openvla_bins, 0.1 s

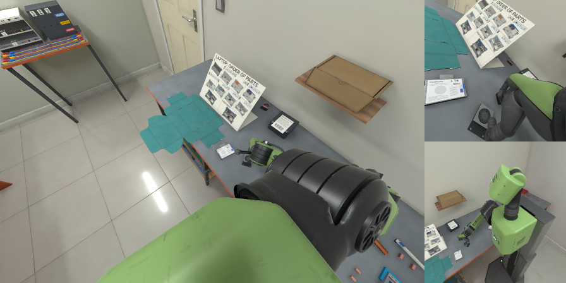R 191 60 732, -1 54 84, 32 -80 51, 32, tips 16 15 109, 16 79 109, 6 44 74, -10 40 66. Base. Camera 727, 0 -52 -86

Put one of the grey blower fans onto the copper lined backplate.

128 130 132 128 128 128 86 128 128 128 128 128 128 128 128 128 128 128 128 128 128 128
